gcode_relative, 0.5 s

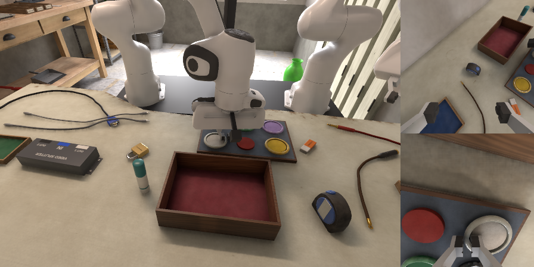R 399 6 31, 7 -2 -100, 18 -98 4, 10. L 539 334 248, 50 -47 -73, -77 -63 -13, 80. Camera 903 -24 444, -77 -7 -63, -10 100 1

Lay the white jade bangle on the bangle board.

T1 G91 G1 X-0.1 Y-2.2 Z17.0 A0.4 B0.1 C0.0 S13.2
